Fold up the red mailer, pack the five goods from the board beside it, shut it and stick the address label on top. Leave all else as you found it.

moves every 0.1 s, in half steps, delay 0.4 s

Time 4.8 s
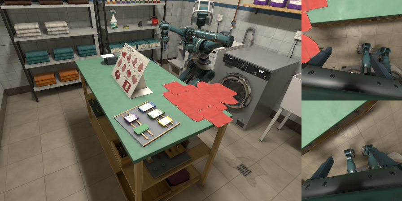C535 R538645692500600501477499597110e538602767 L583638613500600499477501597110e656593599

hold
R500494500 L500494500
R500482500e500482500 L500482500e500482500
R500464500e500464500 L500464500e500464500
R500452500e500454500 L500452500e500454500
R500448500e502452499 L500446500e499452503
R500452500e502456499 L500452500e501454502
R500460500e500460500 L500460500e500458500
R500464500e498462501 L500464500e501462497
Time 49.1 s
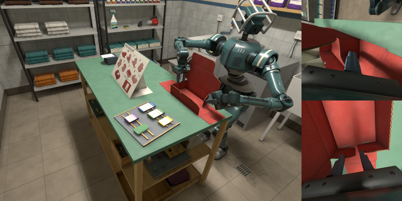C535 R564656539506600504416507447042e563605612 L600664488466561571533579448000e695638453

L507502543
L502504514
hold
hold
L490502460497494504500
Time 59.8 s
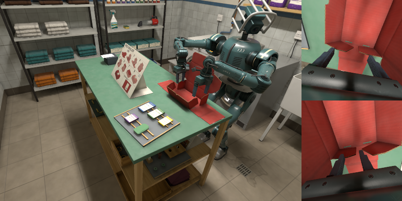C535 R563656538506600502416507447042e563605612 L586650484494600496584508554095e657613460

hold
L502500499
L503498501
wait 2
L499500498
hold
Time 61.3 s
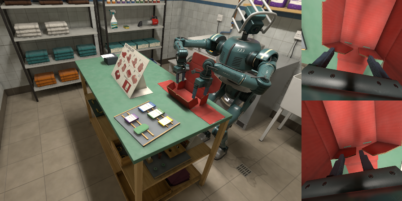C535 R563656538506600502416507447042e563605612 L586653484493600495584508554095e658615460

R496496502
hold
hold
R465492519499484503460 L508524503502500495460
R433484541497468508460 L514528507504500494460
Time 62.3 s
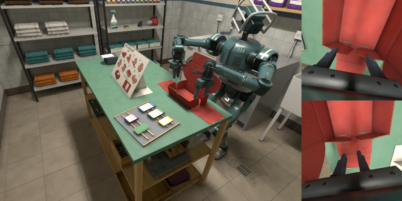C535 R553650547503600501425503434025e563603619 L588655485492600495584509554077e659615459

R457522545502434499500 L501524502
R462528545500434500500
R468534544500434500500
R474544543501436502500
R480552543501436502500e506512535
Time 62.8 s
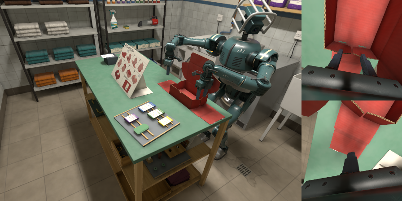C535 R540652560501600500474500404000e563604630 L589656486499600499584501554050e658617459

R487560542500434500500 Le500502500
R488556539500438500500
R492538526500462500500
R497516508500486500500
hold
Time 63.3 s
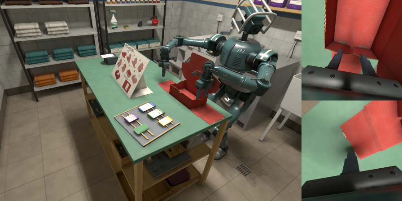C535 R533663572500600500533500406000e564608639 L589656486499600499584501554050e658617459

hold
R500514496
R503528492 L500526500
R504534489 L500528500
R504530489 L500530500
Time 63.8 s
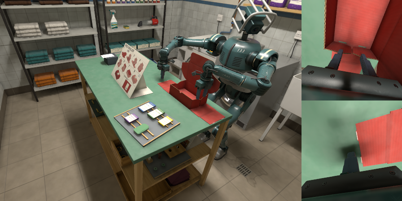C535 R532670576500600500554500416000e566610644 L589656486499600499584501554050e658616459

R505520487
R507512483
R511512477
R516510473
R512502479
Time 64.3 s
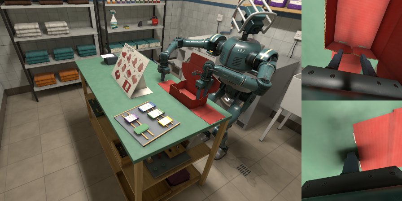C535 R533675575500600500554500416000e565613642 L589656486499600499584502554050e658616459

R507494486
R507482483493500494500
R509470482487500491500
R511466477478498486500
R511466472471498481500
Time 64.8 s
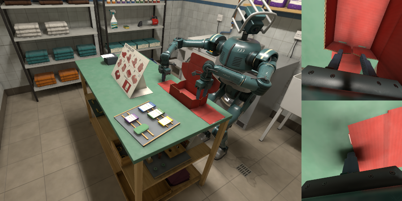C535 R534675572499600501554501416000e565613640 L589656486499600499584501554050e658616459

R516468464464500475500
R520472459458504471500
R522480458456506468500
R523492456455506466500
R521520457454506464500e507534510
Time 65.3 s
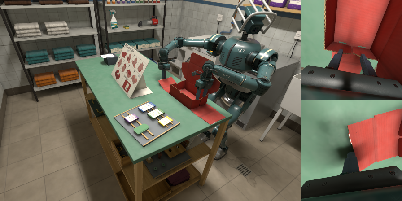C535 R536667570510598486553483417000e566612643 L589656486499600499584501554050e658616459

R512538470457508465500
R505544482465508472500 L502530499501500497500
R506540484474506477500
R511520477481502483500
R517498470488498488500
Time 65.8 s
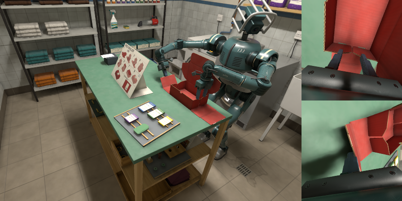C535 R541665561534579449537439430000e568618648 L589656486499600500584501554051e658616459

R519478466489498490500
R520468464489498490500
R514478473490498494500
R504492489496500497500
hold
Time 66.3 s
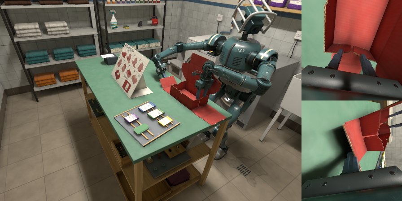C535 R541668560542561433524421443000e570626649 L589656486499600499584501554051e658616459

hold
L501528497499500498513
L502526495
L501524493
L503528492501498497500
R502500490 L503528492
